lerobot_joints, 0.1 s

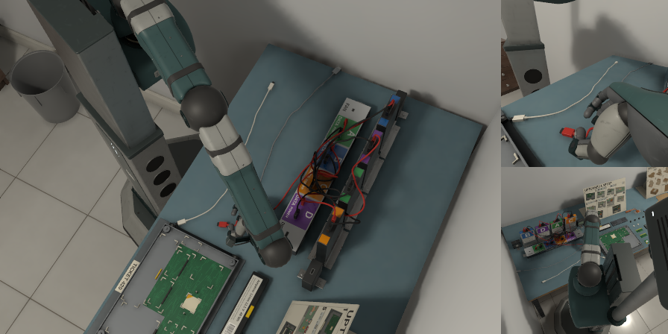R joints 100 89 47 95 -128, -53 -427 39, -40 46 -79, 76 65 0, 11, tips 18 28 107, 18 65 108, 6 43 74. Torso joints 768. Base. Camera -282 -939 1431, 24 38 -89, 77 -64 -7
{"j1.pos": 100.2, "j2.pos": 88.8, "j3.pos": 46.6, "j4.pos": 95.4, "j5.pos": -127.8, "grip.pos": 11, "thumb_x.pos": 17.8, "thumb_y.pos": 28.4, "thumb_z.pos": 106.6, "index_x.pos": 17.6, "index_y.pos": 65.2, "index_z.pos": 107.9, "middle_x.pos": 6.5, "middle_y.pos": 43.5, "middle_z.pos": 74.4, "t1.pos": 768.2, "forward.pos": 0.0, "left.pos": 0.0, "turn_left.pos": 0.0}

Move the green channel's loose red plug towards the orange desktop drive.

{"j1.pos": 101.8, "j2.pos": 89.9, "j3.pos": 48.2, "j4.pos": 91.7, "j5.pos": -129.7, "grip.pos": 11, "thumb_x.pos": 18.0, "thumb_y.pos": 28.3, "thumb_z.pos": 107.0, "index_x.pos": 17.6, "index_y.pos": 65.2, "index_z.pos": 107.9, "middle_x.pos": 6.5, "middle_y.pos": 43.5, "middle_z.pos": 74.6, "t1.pos": 768.2, "forward.pos": 0.0, "left.pos": 0.0, "turn_left.pos": 0.0}
